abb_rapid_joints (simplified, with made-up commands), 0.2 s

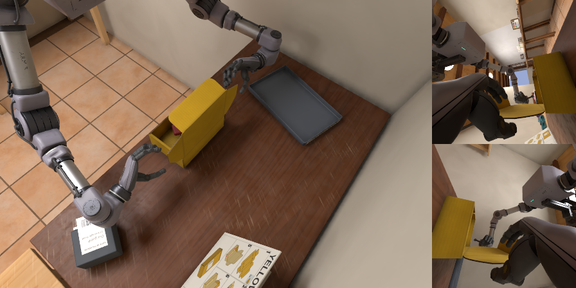R joints 15 26 68 118 -106 -154, 446 -208 964, 43 87 -22, -76 49 43, 52, tips 15 12 124, 23 79 125, 5 79 125, -14 79 122, -35 80 110. L joints 17 24 68 116 -107 -154, 449 195 964, 41 -88 -23, 77 47 -43, 50, tips 15 -14 124, 23 -80 125, 5 -79 125, -14 -79 122, -35 -80 110. Torso joints 637. Base. Camera 797 -416 1769, -27 40 -87, 78 62 5
T_ROB_R: MoveAbsJ [15.5,25.6,68.3,118.4,-105.9,-154.3], v10, fine, tool0;
T_ROB_R: g_MoveTo 52.1;
T_ROB_R: Set_thumb [15.3,11.8,124.4];
T_ROB_R: Set_index [23.4,79.0,125.4];
T_ROB_R: Set_middle [5.0,78.8,124.9];
T_ROB_R: Set_ring [-13.7,79.2,121.8];
T_ROB_R: Set_little [-34.9,79.5,109.7];
T_ROB_L: MoveAbsJ [16.5,23.9,68.2,116.4,-106.8,-153.8], v10, fine, tool0;
T_ROB_L: g_MoveTo 50.3;
T_ROB_L: Set_thumb [15.2,-14.1,124.3];
T_ROB_L: Set_index [23.5,-79.5,124.9];
T_ROB_L: Set_middle [5.0,-79.2,125.1];
T_ROB_L: Set_ring [-13.6,-79.0,122.0];
T_ROB_L: Set_little [-35.0,-79.9,109.6];
Set_torso [637.1];
Set_base [0.0,0.0,0.0];

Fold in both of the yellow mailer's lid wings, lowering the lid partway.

T_ROB_R: MoveAbsJ [18.9,24.5,62.8,115.7,-108.6,-160.1], v150, fine, tool0;
T_ROB_R: g_MoveTo 50.5;
T_ROB_R: Set_thumb [15.3,13.9,124.3];
T_ROB_R: Set_index [23.4,78.9,125.2];
T_ROB_R: Set_middle [5.0,79.2,124.8];
T_ROB_R: Set_ring [-13.7,80.1,121.8];
T_ROB_R: Set_little [-34.7,80.0,109.7];
T_ROB_L: MoveAbsJ [19.8,22.9,62.6,113.8,-109.1,-159.3], v150, fine, tool0;
T_ROB_L: g_MoveTo 50.1;
T_ROB_L: Set_thumb [15.3,-14.2,124.2];
T_ROB_L: Set_index [23.2,-79.0,125.0];
T_ROB_L: Set_middle [5.0,-79.4,125.1];
T_ROB_L: Set_ring [-13.3,-79.4,122.0];
T_ROB_L: Set_little [-34.8,-79.8,109.6];
Set_base [0.0,-0.1,0.0];
